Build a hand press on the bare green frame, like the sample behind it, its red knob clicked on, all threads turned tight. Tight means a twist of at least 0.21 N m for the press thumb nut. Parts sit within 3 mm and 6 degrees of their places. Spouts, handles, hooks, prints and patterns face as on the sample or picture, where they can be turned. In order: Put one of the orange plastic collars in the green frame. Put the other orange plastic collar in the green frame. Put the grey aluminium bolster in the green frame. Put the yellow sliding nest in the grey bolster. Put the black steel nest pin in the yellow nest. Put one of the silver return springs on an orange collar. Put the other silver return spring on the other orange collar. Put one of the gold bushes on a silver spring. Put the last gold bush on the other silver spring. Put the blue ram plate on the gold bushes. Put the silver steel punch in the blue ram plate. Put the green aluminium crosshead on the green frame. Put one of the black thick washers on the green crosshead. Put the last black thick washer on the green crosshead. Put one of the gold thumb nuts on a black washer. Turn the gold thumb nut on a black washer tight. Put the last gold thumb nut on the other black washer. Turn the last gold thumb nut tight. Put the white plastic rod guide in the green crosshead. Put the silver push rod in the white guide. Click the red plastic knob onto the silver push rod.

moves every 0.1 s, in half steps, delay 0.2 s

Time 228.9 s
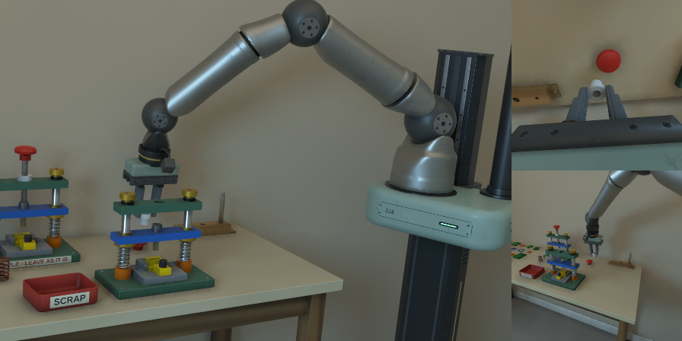C511 R449606643490598514417499444026e529494640

R519434416
R519434416
R520438416
R522440413
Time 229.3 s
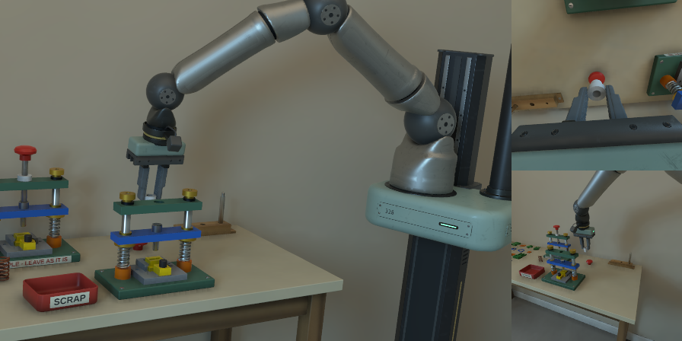C511 R453593627490598514417500444026e535489634

R523450409
R522462407
R520482414
R519500426
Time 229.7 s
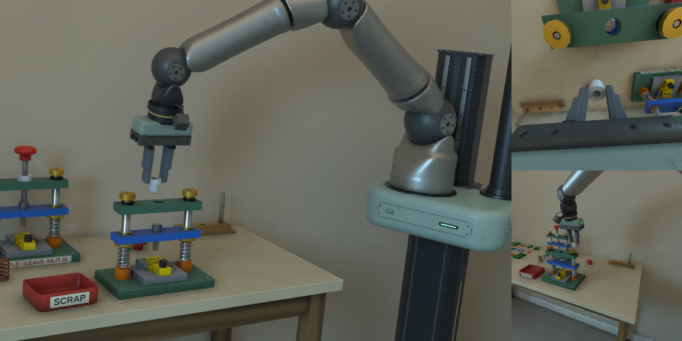C511 R459579605490598514417500444026e543487625

R516510446
R511510464
R506508484
hold
